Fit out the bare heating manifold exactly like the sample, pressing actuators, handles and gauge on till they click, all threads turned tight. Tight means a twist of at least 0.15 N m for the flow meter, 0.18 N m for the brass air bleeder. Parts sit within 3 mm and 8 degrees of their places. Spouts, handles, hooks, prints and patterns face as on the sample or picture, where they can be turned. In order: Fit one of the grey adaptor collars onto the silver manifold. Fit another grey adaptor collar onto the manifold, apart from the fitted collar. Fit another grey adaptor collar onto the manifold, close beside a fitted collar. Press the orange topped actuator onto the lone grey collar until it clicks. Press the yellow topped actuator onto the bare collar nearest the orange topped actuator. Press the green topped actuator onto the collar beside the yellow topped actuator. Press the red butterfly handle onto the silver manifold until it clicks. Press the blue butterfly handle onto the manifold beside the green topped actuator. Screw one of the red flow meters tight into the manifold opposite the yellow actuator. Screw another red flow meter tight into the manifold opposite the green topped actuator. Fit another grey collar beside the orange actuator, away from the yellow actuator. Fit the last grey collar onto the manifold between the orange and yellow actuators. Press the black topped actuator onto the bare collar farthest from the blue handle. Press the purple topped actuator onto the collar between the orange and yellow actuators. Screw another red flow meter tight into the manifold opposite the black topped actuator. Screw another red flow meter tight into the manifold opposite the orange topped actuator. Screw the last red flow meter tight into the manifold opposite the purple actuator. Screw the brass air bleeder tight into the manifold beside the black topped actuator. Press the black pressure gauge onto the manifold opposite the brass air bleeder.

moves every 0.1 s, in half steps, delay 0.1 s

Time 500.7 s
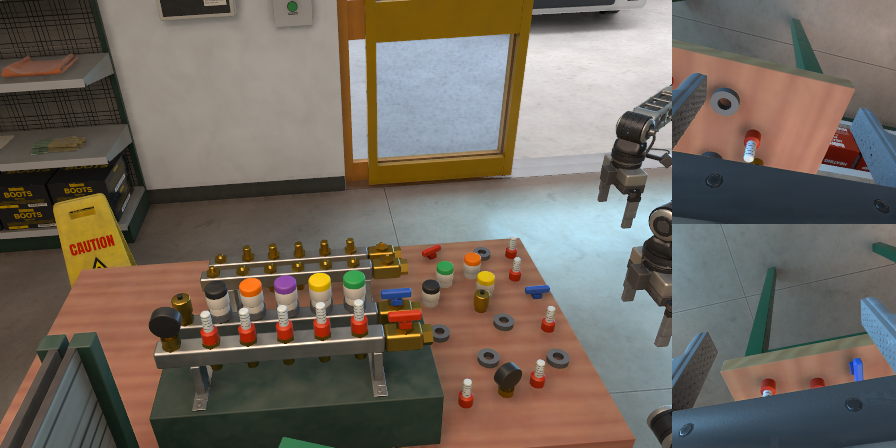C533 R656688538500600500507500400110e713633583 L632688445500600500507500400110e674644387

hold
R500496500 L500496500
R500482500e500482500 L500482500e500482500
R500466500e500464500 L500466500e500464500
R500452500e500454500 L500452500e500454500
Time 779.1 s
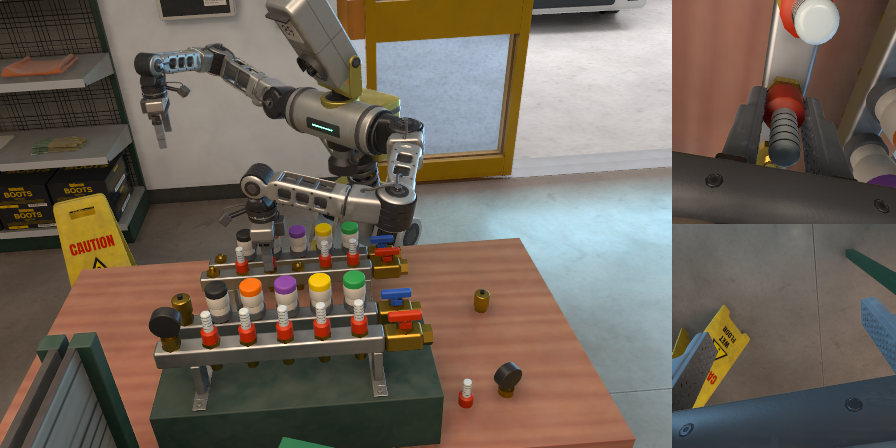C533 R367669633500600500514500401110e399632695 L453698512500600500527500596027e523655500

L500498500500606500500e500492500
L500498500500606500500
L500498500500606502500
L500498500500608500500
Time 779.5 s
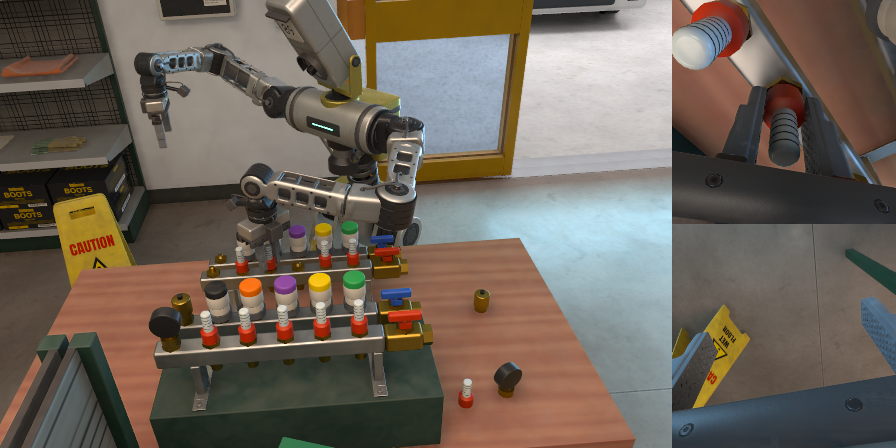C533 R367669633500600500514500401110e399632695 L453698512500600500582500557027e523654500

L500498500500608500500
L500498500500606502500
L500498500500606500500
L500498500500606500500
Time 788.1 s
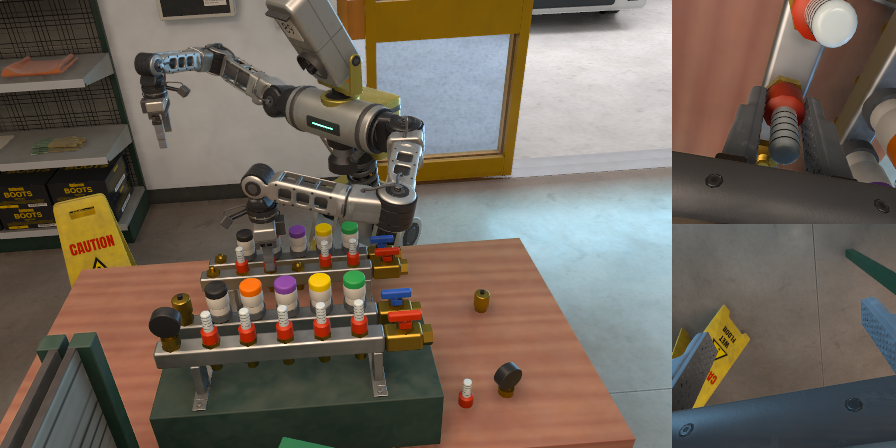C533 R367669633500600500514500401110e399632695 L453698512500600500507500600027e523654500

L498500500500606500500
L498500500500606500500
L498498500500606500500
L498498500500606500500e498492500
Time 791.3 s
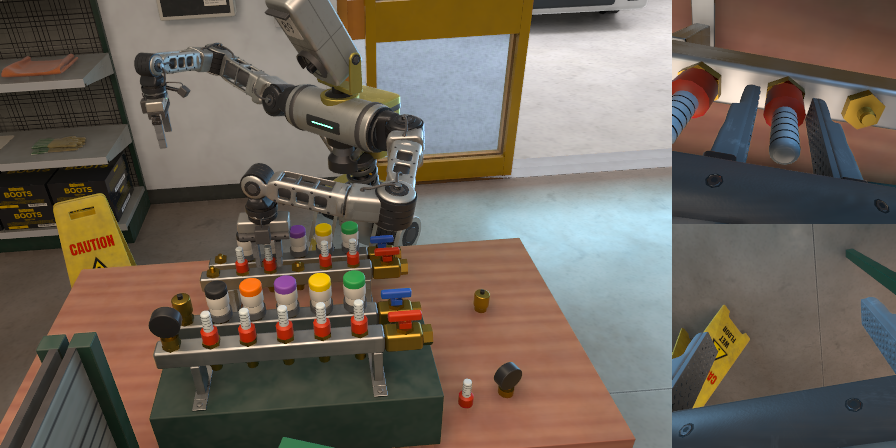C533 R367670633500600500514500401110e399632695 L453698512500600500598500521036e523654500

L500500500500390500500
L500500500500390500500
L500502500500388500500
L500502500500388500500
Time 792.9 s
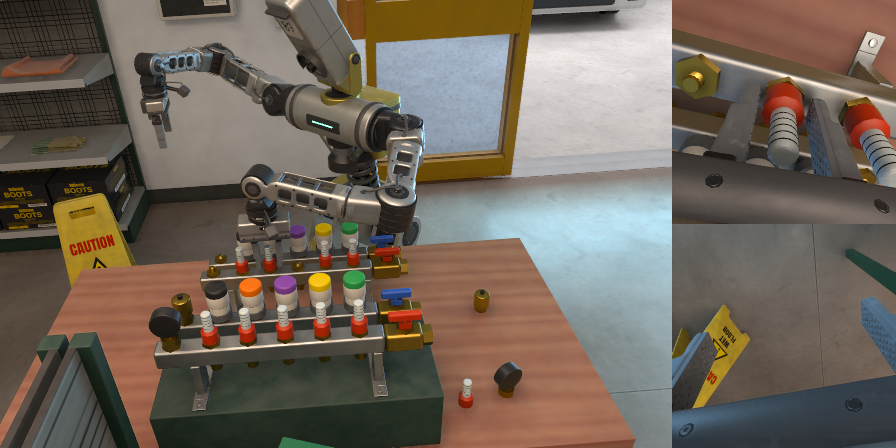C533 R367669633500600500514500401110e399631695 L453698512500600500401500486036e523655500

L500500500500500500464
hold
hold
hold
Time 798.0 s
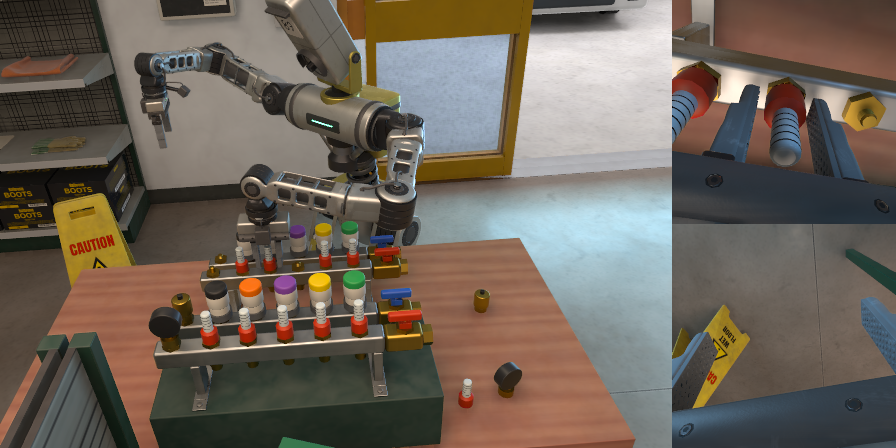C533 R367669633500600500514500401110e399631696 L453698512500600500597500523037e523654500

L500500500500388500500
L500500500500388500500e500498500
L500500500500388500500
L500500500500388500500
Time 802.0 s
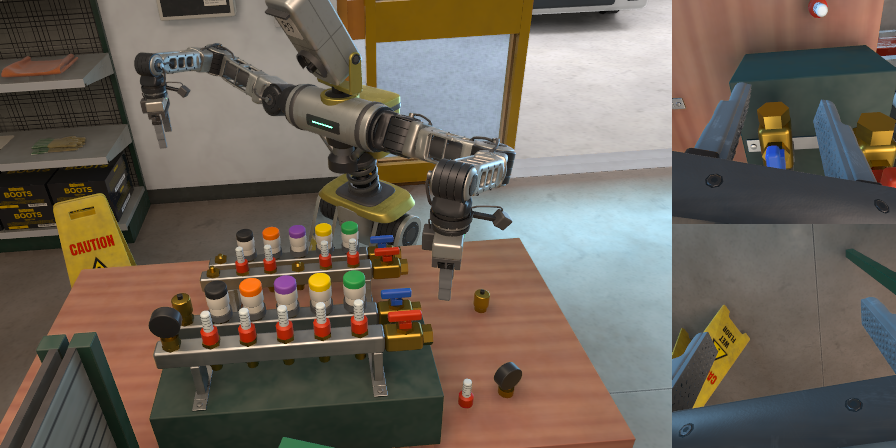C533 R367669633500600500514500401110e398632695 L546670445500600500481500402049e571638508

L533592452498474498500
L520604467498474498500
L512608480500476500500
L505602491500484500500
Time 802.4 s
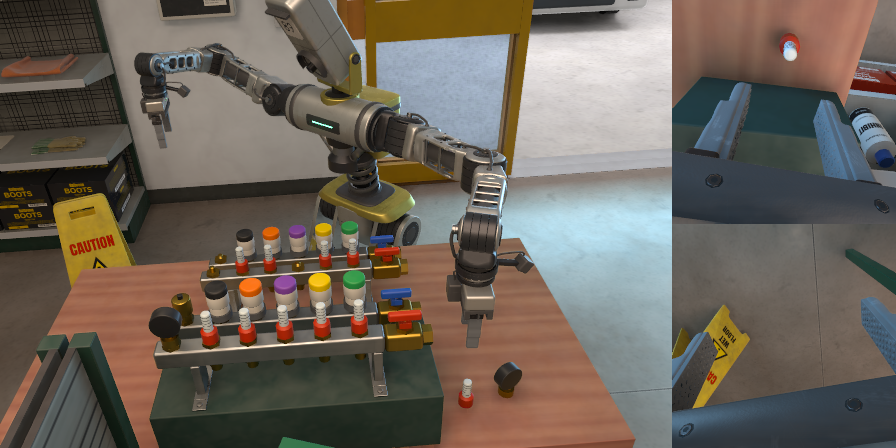C533 R367670633500600500514500401110e398632695 L553691437500600500501500400049e568644506

L500590498498492500500
L500568500498496500500
L500542500
L498520500
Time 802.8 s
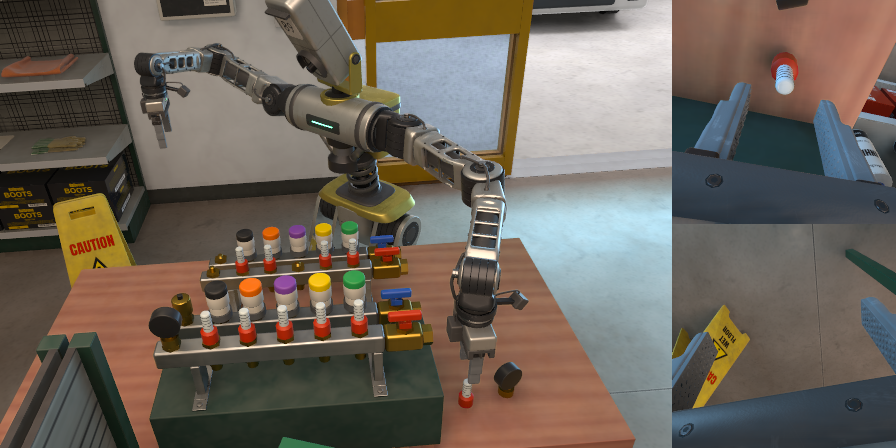C533 R367669633500600500514500401110e398632695 L553708436500600500507500400049e569648506

hold
hold
hold
L500520498
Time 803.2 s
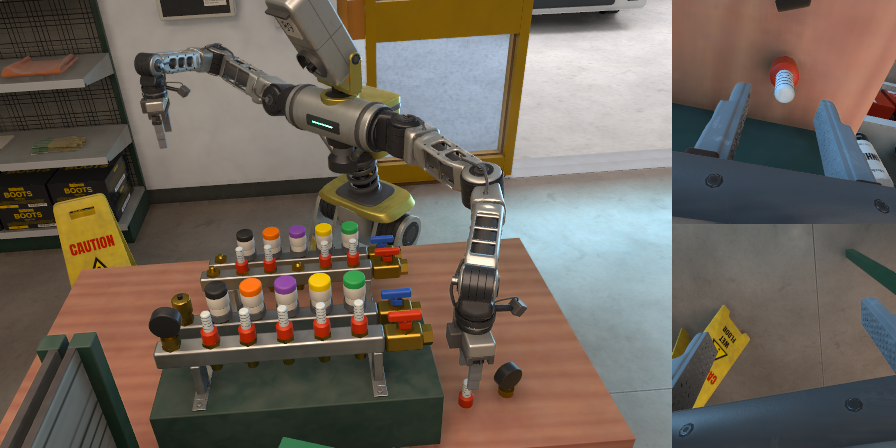C533 R367669633500600500514500401110e398632695 L553710436500600500507500400049e569648506

L498542498
L498560500
L500566500
L500558500
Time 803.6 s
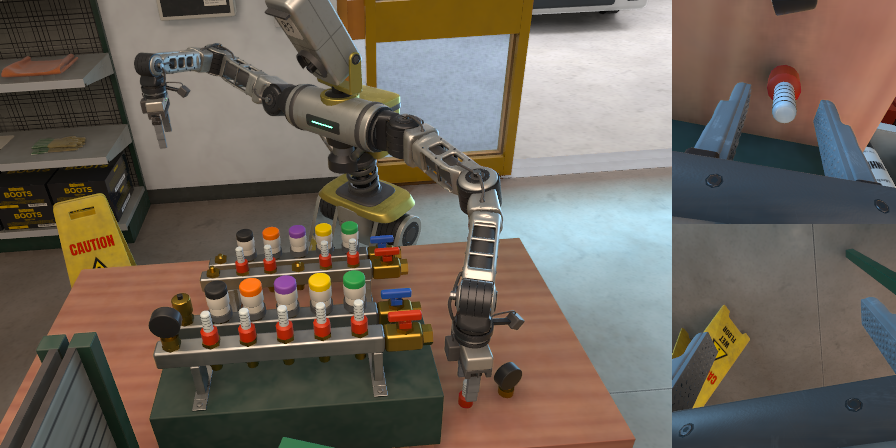C533 R367669633500600500514500401110e398632695 L553721436500600500507500400049e567652505

L500542498
L500524500
L500510500500500500460
L500504500500500500460
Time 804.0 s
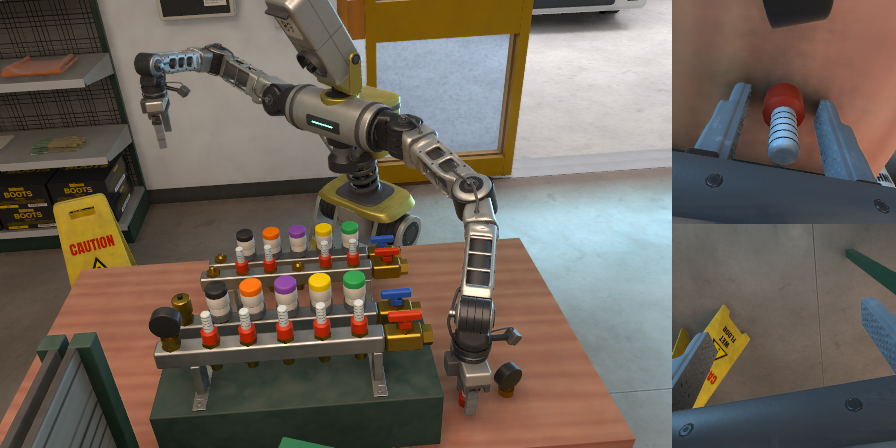C533 R367669633500600500514500401110e398632695 L553728436500600500507500400038e565655505

L498502500500500500462
hold
L500502500
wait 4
L500480500500502500500
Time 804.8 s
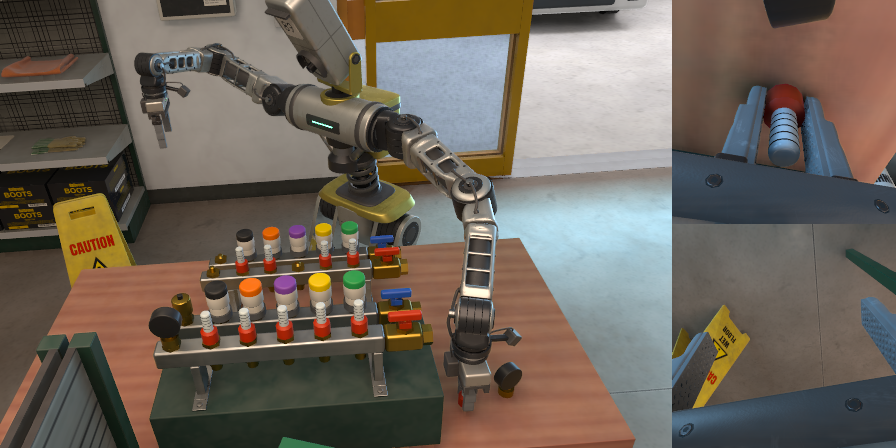C533 R367670633500600500514500401110e398632695 L553728436500600500507500400027e565655505

L500456502
L499424508500506500500
L498404518500508500500
L498396530500508500500
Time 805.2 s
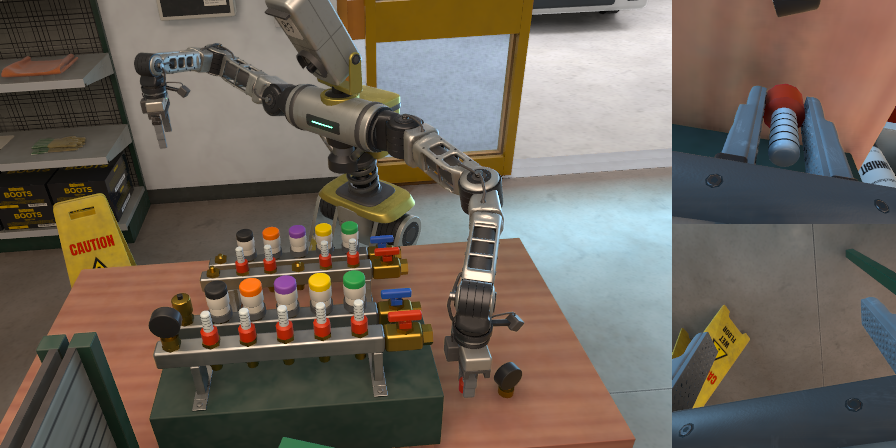C533 R367669633500600500514500401110e398632695 L553713438500600500503500400027e571649507

L497398545500510500500
L495406561502510500500
L492418573502510500500
L490432586502510500500
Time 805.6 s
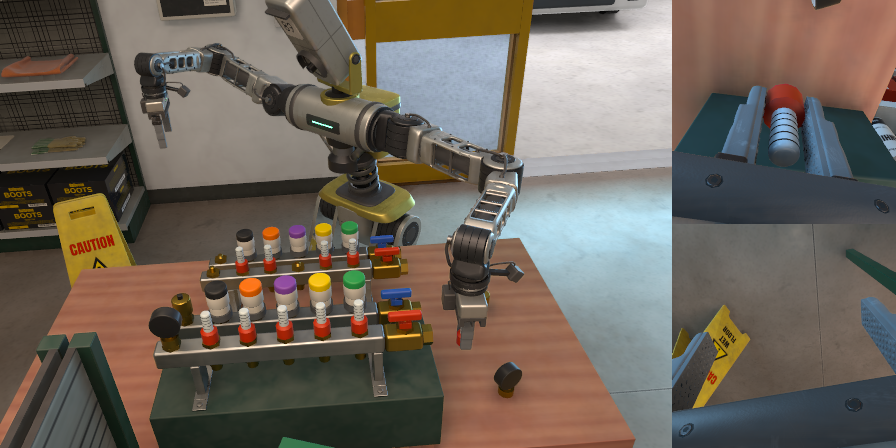C533 R367670633500600500514500401110e398632695 L551693450500600499495499400027e582647515

L487444594502512500500
L482456601502512502500
L476466605502512502500
L470476608502512500500
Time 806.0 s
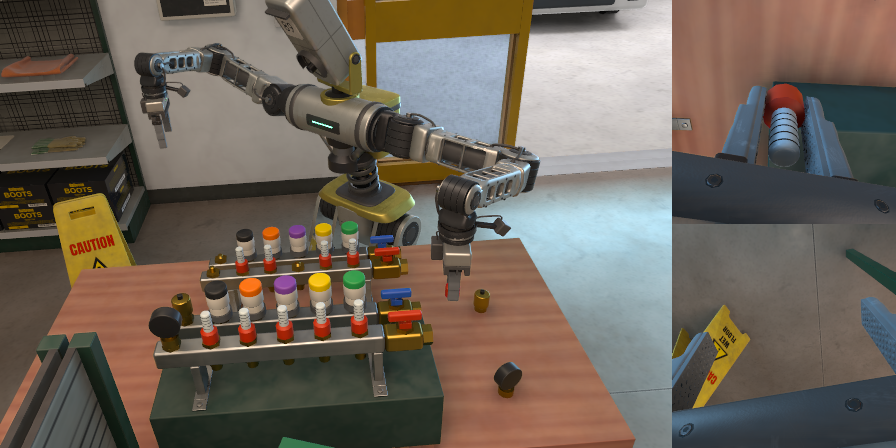C533 R367669633500600500514500401110e398632695 L548682471500600499487499401027e592649524

L462482607504512500500e519516526
L452484602504512502500e508512513
L441484596504512502500e498504498
L430484589502512500500
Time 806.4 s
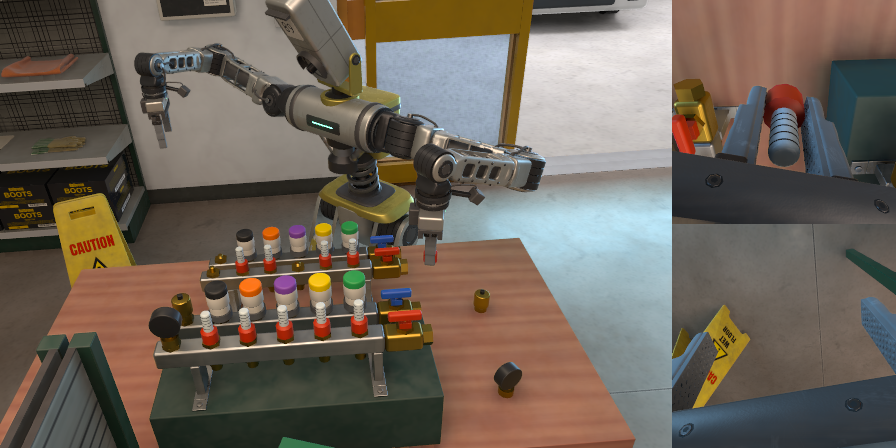C533 R367669633500600500514500401110e399632695 L538678493500600499478499402027e595651527

L419484578502512500500
L407482565502512502500
L400484554504512502500
L392484545504512500500
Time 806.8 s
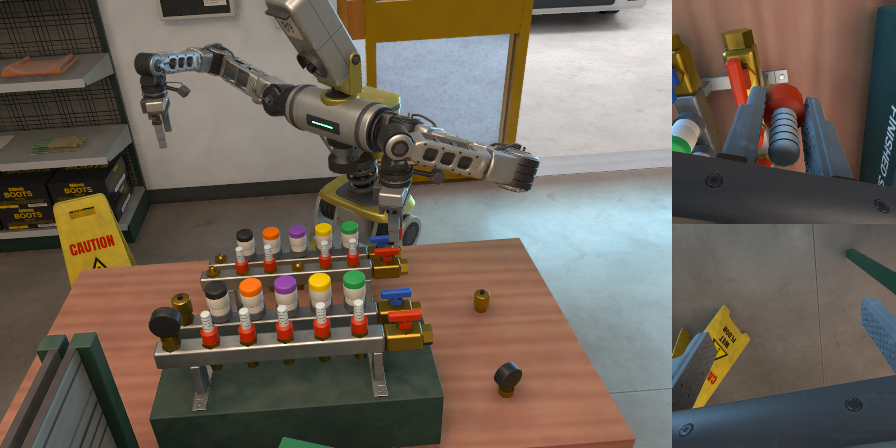C533 R367669633500600500514500401110e398632695 L519674507500600499470499405027e585645518

L389486535502512500500e410448440
L386492525502512502500
L387496517500510502500
L387508511500510502500
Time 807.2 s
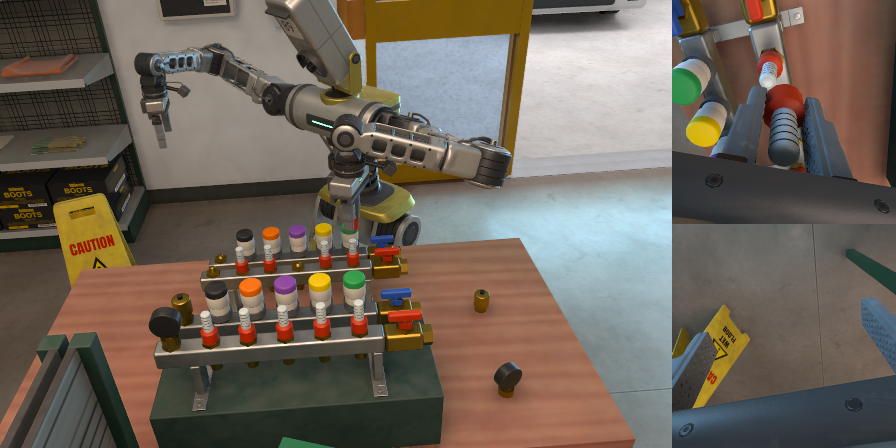C533 R367669633500600500514500401110e398632695 L495672512501600499462500407027e564635506

L388518509500510502500
L396538506502510502500
L410556503500510502500
L440574501500508500500
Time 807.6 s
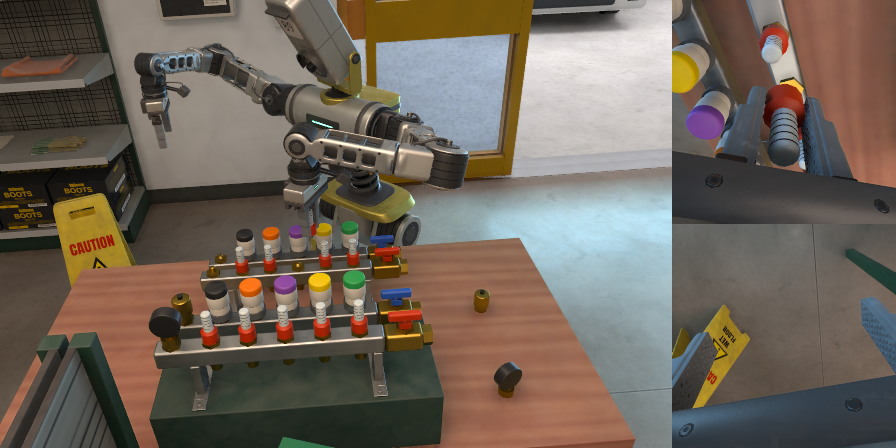C533 R367670633500600500514500401110e398632695 L473680513500600500455500411027e543634501

L468582500500506500500
L486568500500504502500
L496544500e500514498
L500520500e502502500
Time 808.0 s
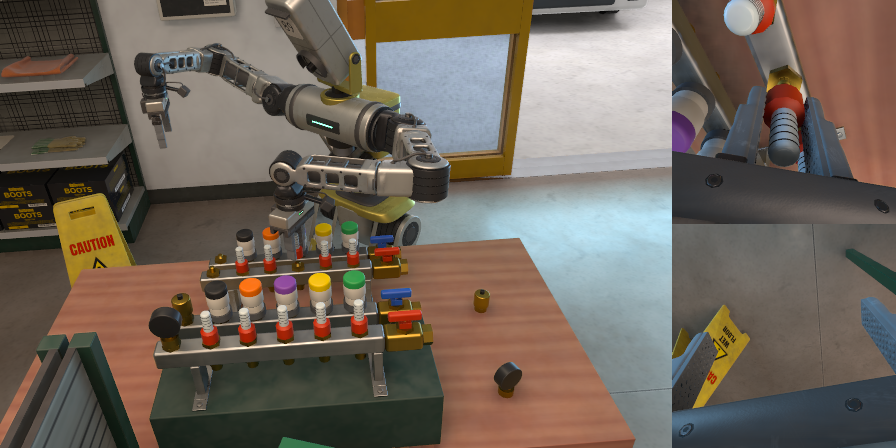C533 R367669633500600500514500401110e398632695 L469694513500600500453500412027e539639499

hold
hold
hold
L500504500
L500508500
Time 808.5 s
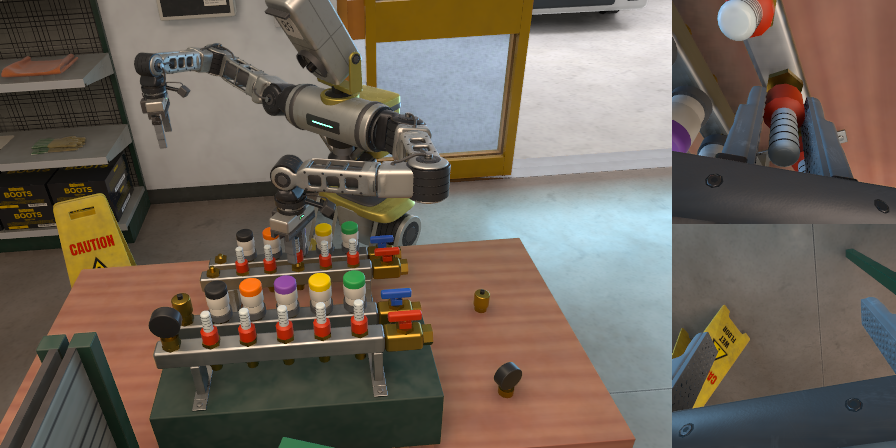C533 R367669633500600500514500401110e398632695 L469694513500600500453500412027e539639499

L500510500
L500510500
L500510500
L500510500
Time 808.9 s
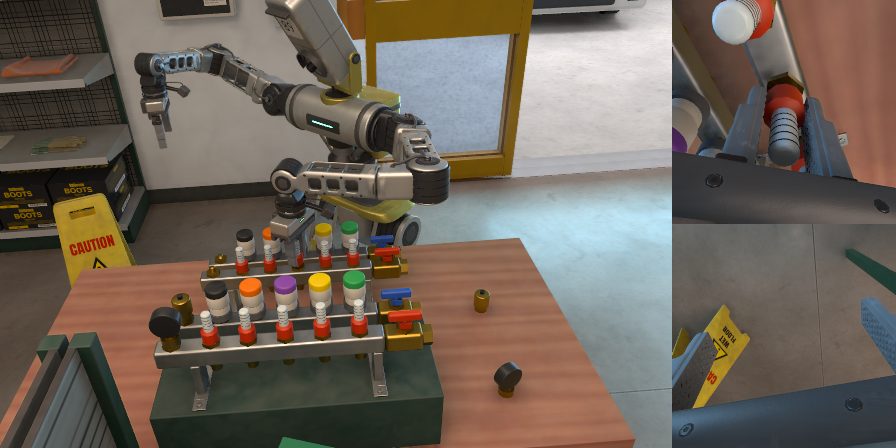C533 R367669633500600500514500401110e398632695 L469697513500600500453500412027e539640499

hold
L500504500
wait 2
L500504500500544500500
L500504500500588500500
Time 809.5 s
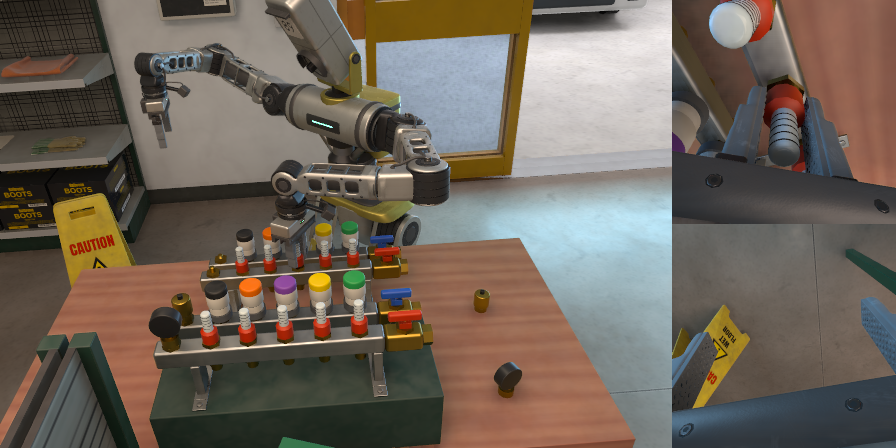C533 R367669633500600500514500401110e398632695 L469697513500600500450500414027e539640499

L500504500500606500500
L500504500500606500500
L500504500500606500500e500502500
L500504500500608500500
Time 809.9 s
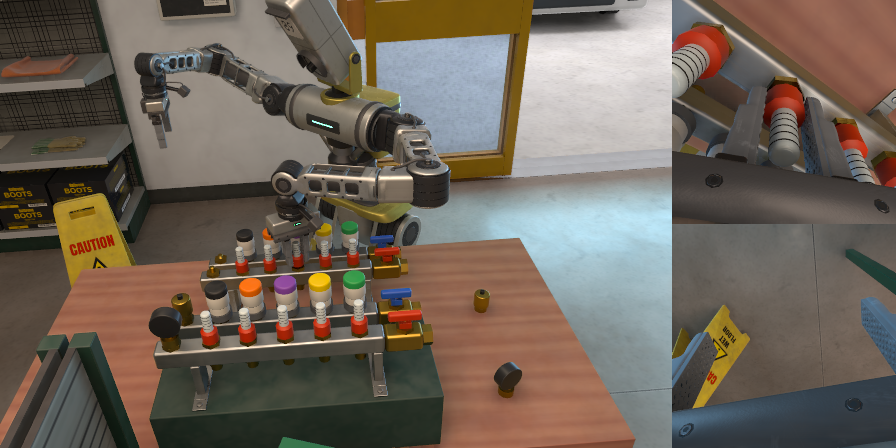C533 R367670633500600500514500401110e398632695 L469697513500600500404500472027e540641499

L500502500500608500500
L500502500500608500500
L500502500500608500500e500500500
L500502500500606500500
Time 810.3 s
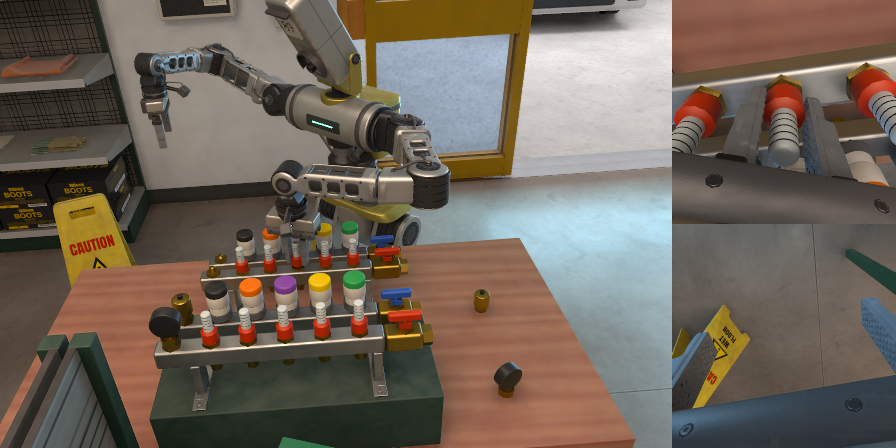C533 R367669633500600500514500401110e398632695 L469697513500600500413500549027e540642499

L500502500500606500500
L500502500500606500500
L500502500500606500500
L500502500500606500500e500502500
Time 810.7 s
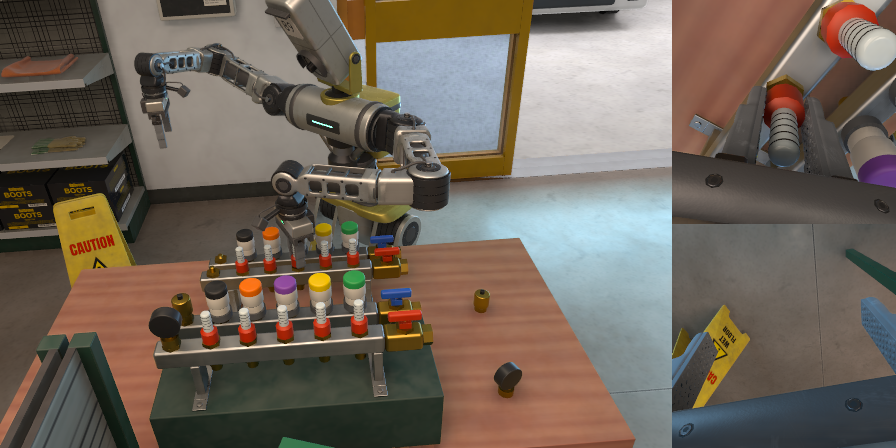C533 R367669633500600500514500401110e398632695 L469697513500600500474500596027e539643499

L500502500500604500500
L500502500500604500500
L500502500500606500500
L500502500500606500500e502500500
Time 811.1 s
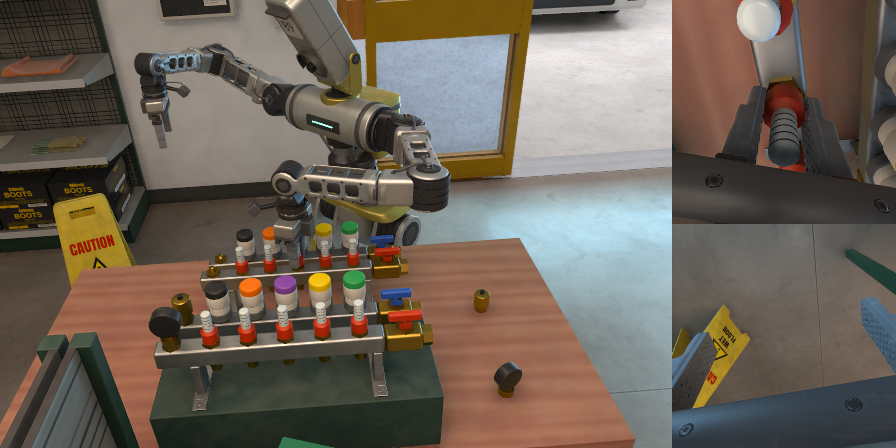C533 R367669633500600500514500401110e398632695 L469697513500600500549500587027e539644499

L500502500500606500500
L500502500500606500500
L500500500500606500500
L500500500500606500500
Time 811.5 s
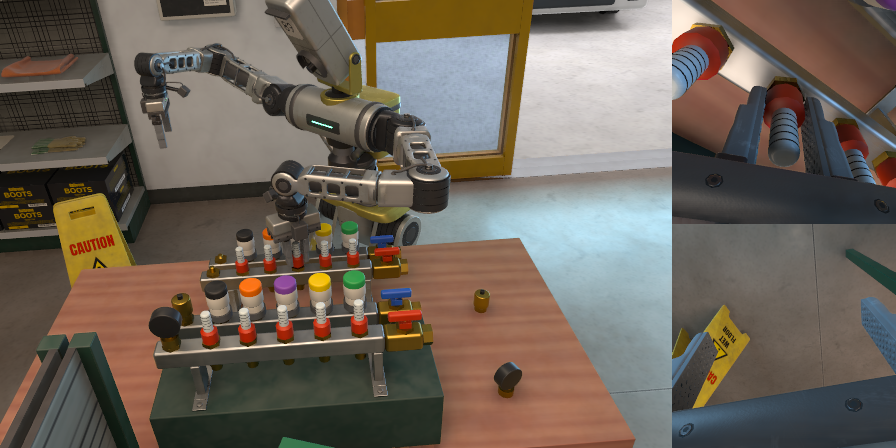C533 R367669633500600500514500401110e398632695 L469697513500600500596500527027e539644499

L500500500500606500500e502498500
L500500500500606500500
L500500500500606500500
L500500500500606500500
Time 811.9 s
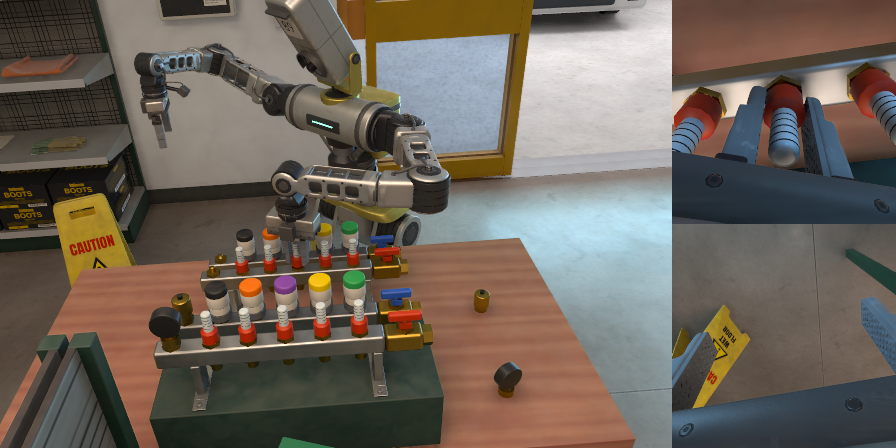C533 R367669633500600500514500401110e398632695 L469697513500600500587500450027e539645499

L500500500500606500500
L500500500500606500500e502500500
L500500500500606500500
L500500500500598500500
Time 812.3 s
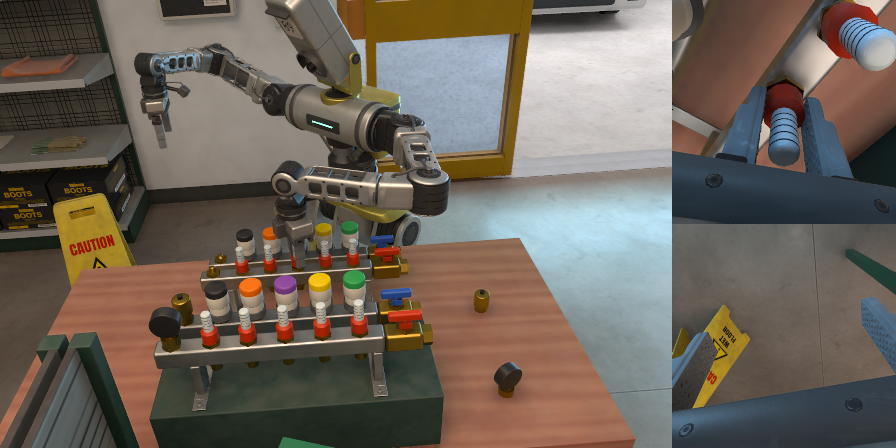C533 R367670633500600500514500401110e398632695 L469698513500600500526500403027e539645499

L500500500500562500500
hold
hold
L500500500500500500500
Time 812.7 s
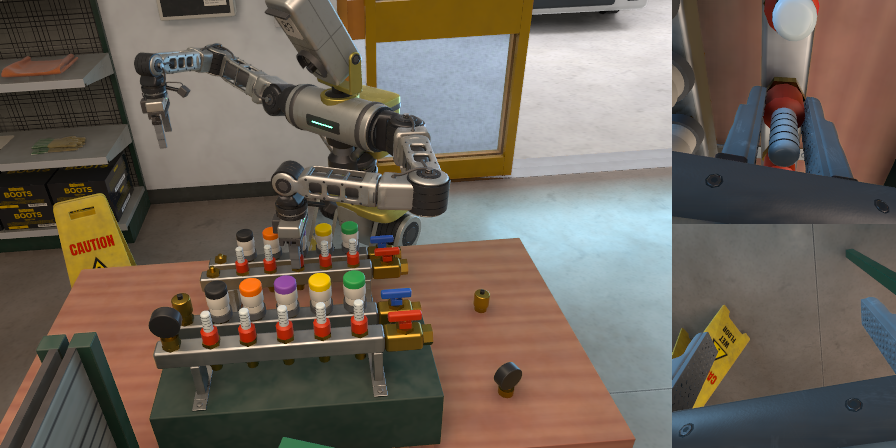C533 R367669633500600500514500401110e398632695 L469698513500600500489500401027e539646499

L500500500500500500510
L500500500500500500508
hold
hold
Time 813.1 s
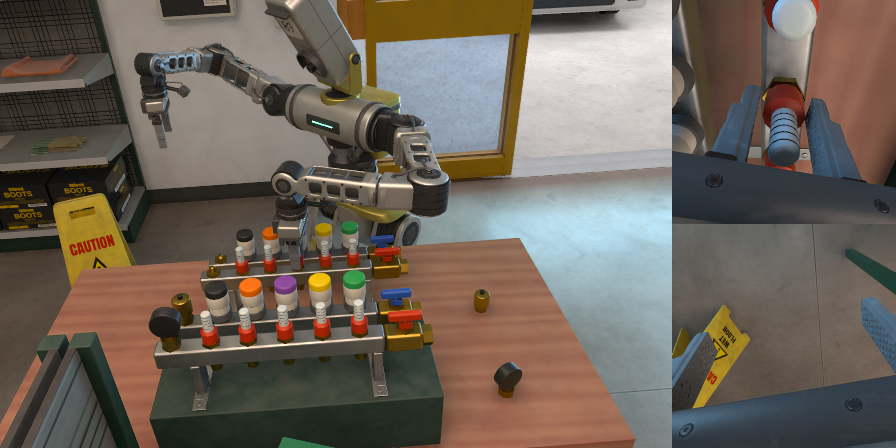C533 R367669633500600500514500401110e398632695 L469698513500600500489500401035e539646499

L500500500500494500500
L500500500500456500500
L500500500500416500500e500494500
L500500500500398500500
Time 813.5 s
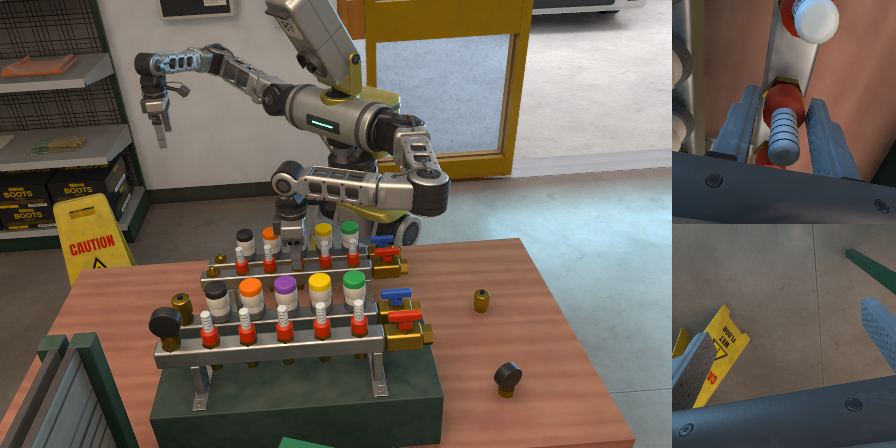C533 R367669633500600500514500401110e398632695 L469698513500600500521500402035e539645499

L500500500500394500500
L500500500500394500500
L500500500500394500500e500494500
L500500500500394500500
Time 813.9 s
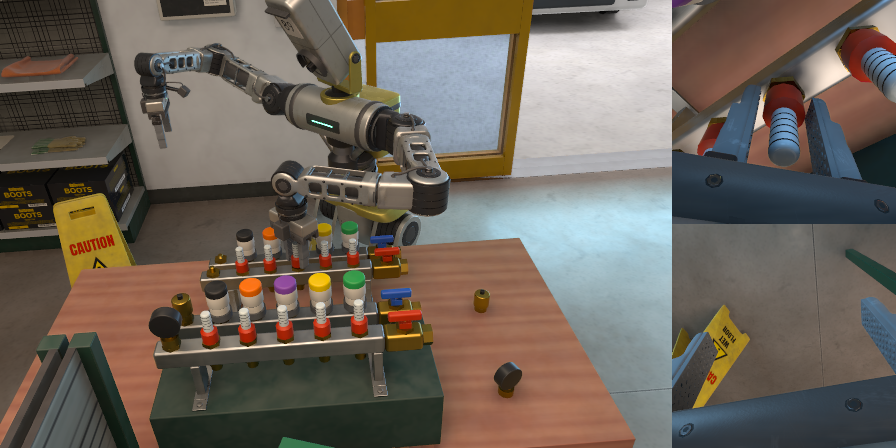C533 R367669633500600500514500401110e398632696 L469698513500600500584500445035e539645499

L500500500500392500500
L500502500500392500500
L500500500500394500500e502494502
Re504498502 L500500500500394500500
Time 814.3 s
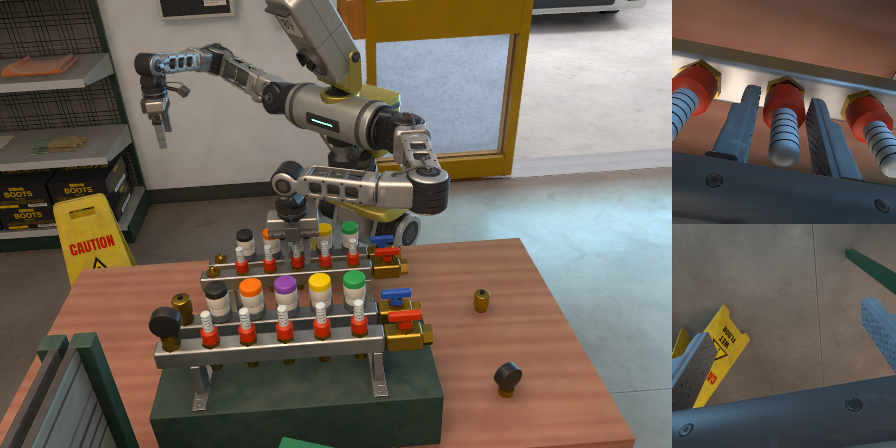C533 R367670633500600500514500401110e398632695 L469698513500600500598500522035e539644499

L500498500500394500500
L500498500500394502500
L500502500500394500500
L500500500500394500500
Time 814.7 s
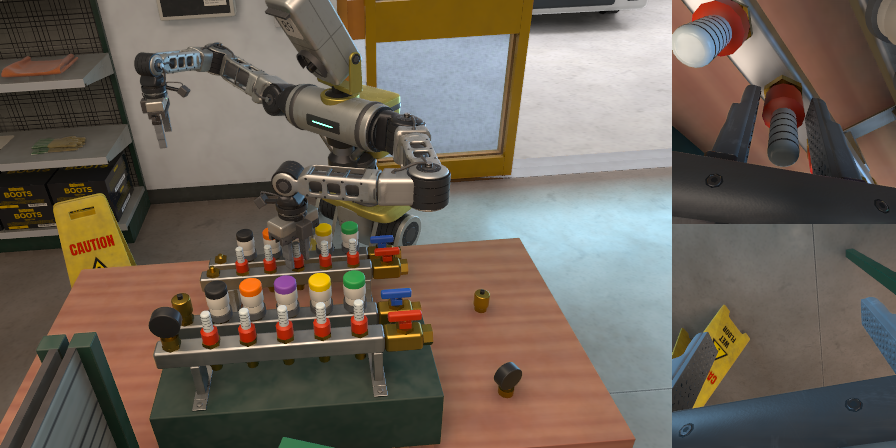C533 R367669633500600500514500401110e399631695 L469698513500600500553500585035e540643499

L500500500500394500500
L500500500500392500500
L500500500500392500500
L500500500500394500500e500494500
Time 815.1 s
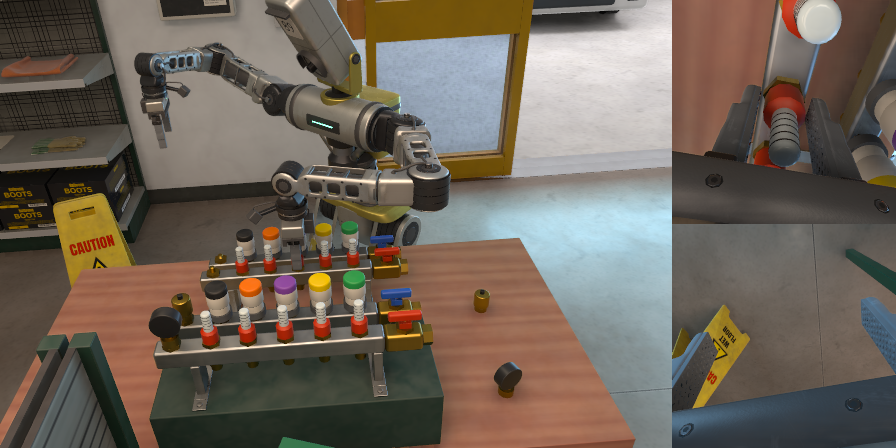C533 R367669633500600500514500401110e399631695 L469698513500600500477500597035e540643499

L500500500500394500500
L500500500500394500500
L500502500500394500500
L500500500500394500500e500490502
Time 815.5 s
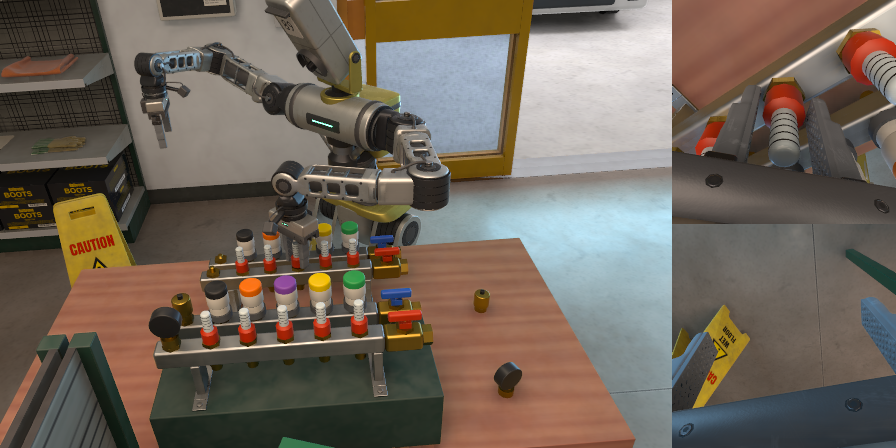C533 R367670633500600500514500401110e399631696 L469698513500600500415500552035e540643499

L500500500500394500500
L500498500500392500500
L500498500500392500500
L500500500500394500500
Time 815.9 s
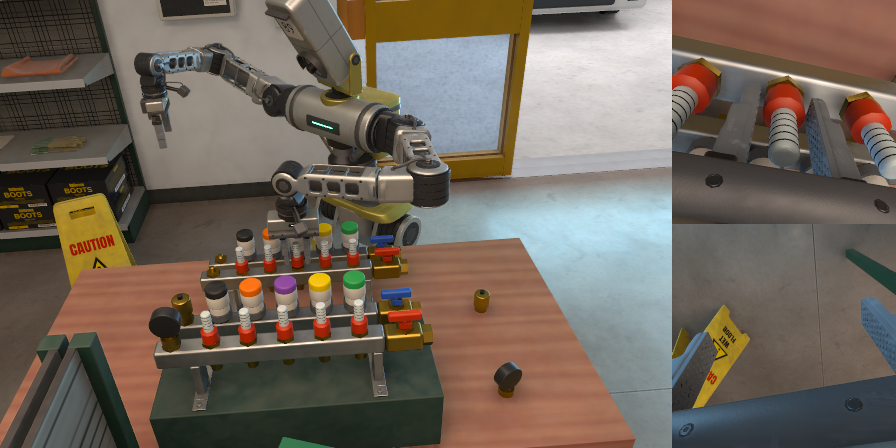C533 R367669633500600500514500401110e399632695 L469698513500600500403500475035e540641499

L500500500500394500500
L500500500500394500500
L500500500502400500500e500494500
L500500500502438500500
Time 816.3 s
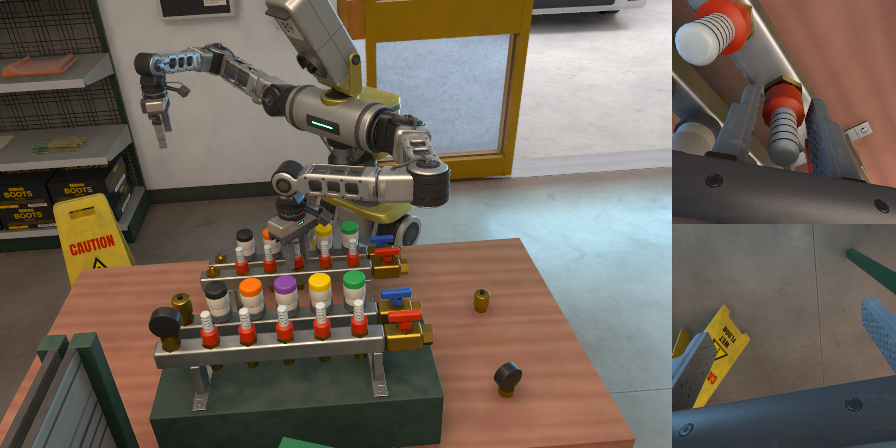C533 R367669633500600500514500401110e399631695 L469697513500600500448500415035e540641499

L500500500500478500500
hold
L500500500500500500464
L500500500
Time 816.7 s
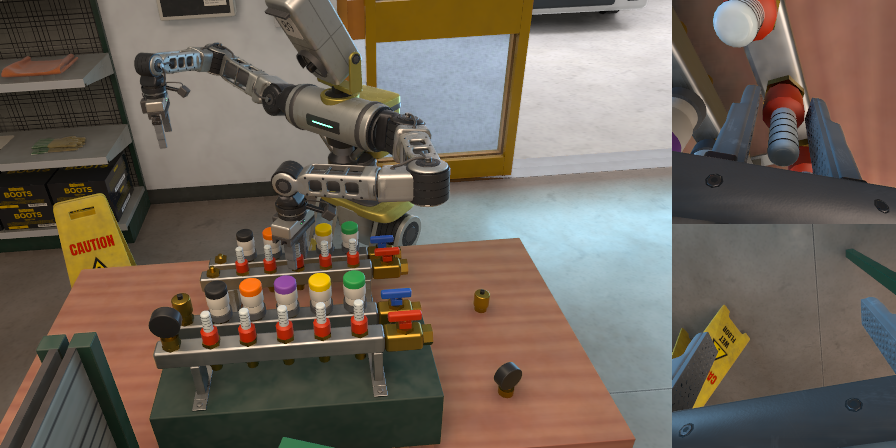C533 R367670633500600500514500401110e399631695 L469698513500600500456500410028e540640499

hold
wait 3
L500500500500544500500
L500500500500588500500
L500500500500604500500
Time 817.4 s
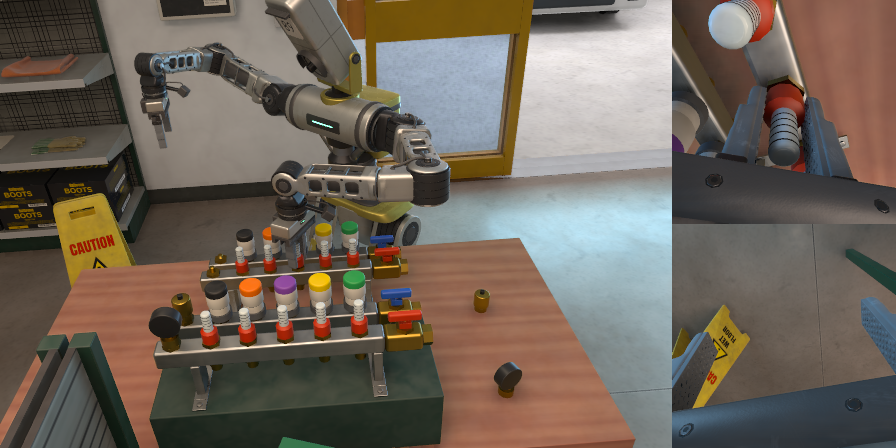C533 R367669633500600500514500401110e399631695 L469698513500600500438500422027e540641499

L500500500500606500500e498500500
L500500500500608500500
L500500500500606500500
L500500500500606500500
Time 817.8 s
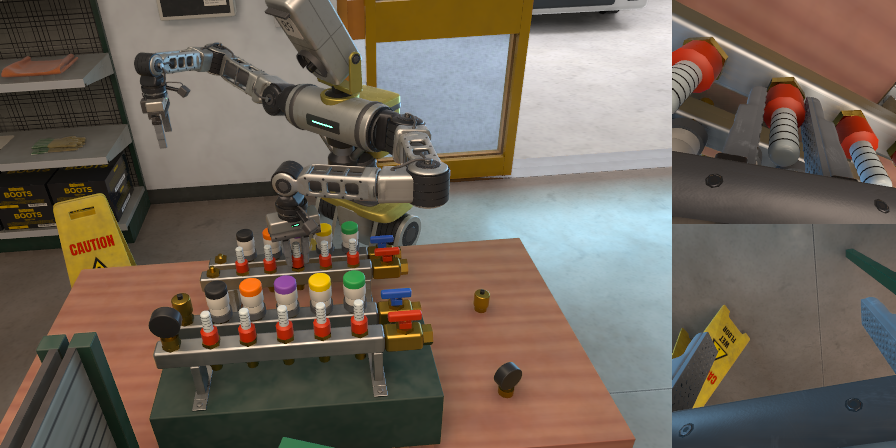C533 R367669633500600500514500401110e399631695 L469698513500600500401500489027e539642499

L500500500500606500500
L500500500500606500500e502500500
L500500500500608500500
L500500500500608500500
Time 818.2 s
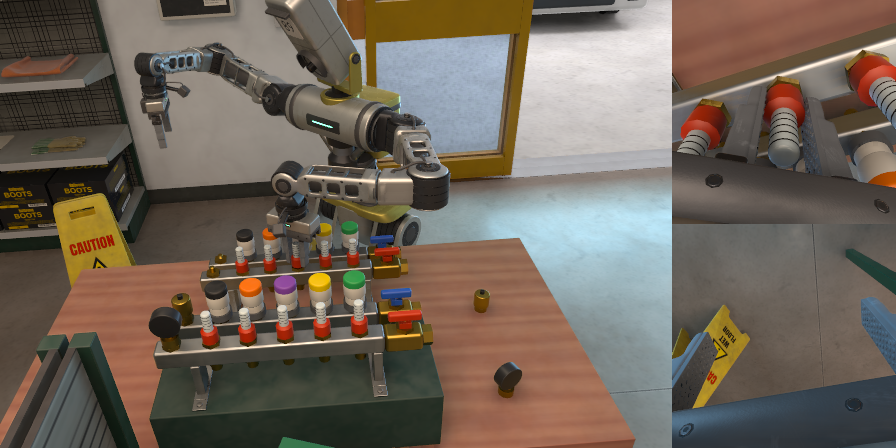C533 R367670633500600500514500401110e399632695 L469698513500600500422500563027e539642499

L500500500500606500500
L500498500500606500500e502498500
L500498500500606500500
L500498500500606500500
